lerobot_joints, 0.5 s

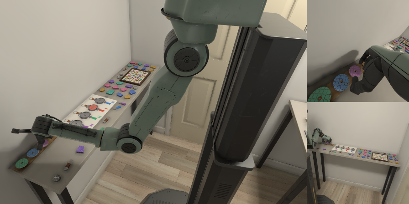R joints -8 19 85 -33 -77 83, 717 -10 39, 32 12 -94, 36 -93 0, 33, tips 21 20 133, 21 92 135, 8 52 90, -13 48 79. Torso joints 714. Base. Camera 79 523 787, 13 -79 -60, -98 -18 3
{"j1.pos": -7.9, "j2.pos": 18.8, "j3.pos": 84.6, "j4.pos": -32.5, "j5.pos": -77.4, "j6.pos": 83.4, "grip.pos": 29, "thumb_x.pos": 21.1, "thumb_y.pos": 19.7, "thumb_z.pos": 133.0, "index_x.pos": 21.0, "index_y.pos": 92.3, "index_z.pos": 134.5, "middle_x.pos": 7.9, "middle_y.pos": 52.1, "middle_z.pos": 89.8, "ring_x.pos": -13.5, "ring_y.pos": 48.2, "ring_z.pos": 79.5, "t1.pos": 714.0, "forward.pos": 0.0, "left.pos": 0.0, "turn_left.pos": 0.0}

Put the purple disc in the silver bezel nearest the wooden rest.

{"j1.pos": -7.3, "j2.pos": 19.4, "j3.pos": 80.6, "j4.pos": -32.7, "j5.pos": -74.1, "j6.pos": 84.8, "grip.pos": 28, "thumb_x.pos": 21.1, "thumb_y.pos": 20.7, "thumb_z.pos": 131.5, "index_x.pos": 21.0, "index_y.pos": 91.3, "index_z.pos": 133.0, "middle_x.pos": 7.9, "middle_y.pos": 52.1, "middle_z.pos": 89.5, "ring_x.pos": -13.5, "ring_y.pos": 48.2, "ring_z.pos": 79.6, "t1.pos": 714.0, "forward.pos": 0.0, "left.pos": 0.0, "turn_left.pos": 0.0}
